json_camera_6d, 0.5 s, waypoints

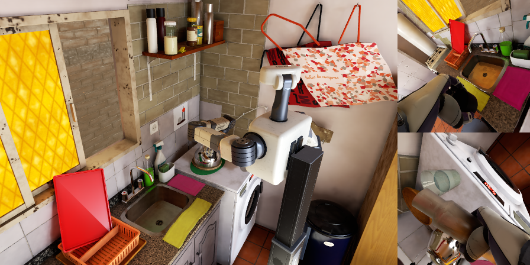R 335 194 2043, -87 -25 42, 10 75 65, 14, tips 16 23 121, 20 57 123, 7 47 123, -12 53 120, -27 73 109. L 81 127 1698, -1 89 46, 83 -25 49, 46, tips 15 -15 124, 21 -75 125, 5 -76 125, -13 -68 121, -28 -83 110. Base. Camera 1211, 1 -89 -46
{"right": {"position": [0.335, 0.194, 2.043], "rotation": [0.478, -0.610, 0.632, 0.099, 0.752, 0.652], "gripper": 0.014, "thumb": [0.016, 0.023, 0.121], "index": [0.020, 0.057, 0.123], "middle": [0.007, 0.047, 0.123], "ring": [-0.012, 0.053, 0.120], "little": [-0.027, 0.073, 0.109]}, "left": {"position": [0.081, 0.127, 1.698], "rotation": [-0.552, -0.390, 0.737, 0.834, -0.246, 0.494], "gripper": 0.046, "thumb": [0.015, -0.015, 0.124], "index": [0.021, -0.075, 0.125], "middle": [0.005, -0.076, 0.125], "ring": [-0.013, -0.068, 0.121], "little": [-0.028, -0.083, 0.110]}, "base": [0.000, 0.000, 0.000]}

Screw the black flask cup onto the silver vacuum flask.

{"right": {"position": [0.337, 0.200, 2.047], "rotation": [0.464, -0.674, 0.575, 0.145, 0.698, 0.701], "gripper": 0.000, "thumb": [0.019, 0.064, 0.105], "index": [0.020, 0.037, 0.115], "middle": [0.005, 0.039, 0.119], "ring": [-0.012, 0.051, 0.119], "little": [-0.027, 0.072, 0.109]}, "left": {"position": [0.081, 0.127, 1.697], "rotation": [-0.552, -0.390, 0.737, 0.834, -0.246, 0.494], "gripper": 0.031, "thumb": [0.017, -0.050, 0.115], "index": [0.020, -0.054, 0.120], "middle": [0.005, -0.062, 0.121], "ring": [-0.012, -0.065, 0.121], "little": [-0.028, -0.083, 0.110]}, "base": [0.000, 0.000, 0.000]}
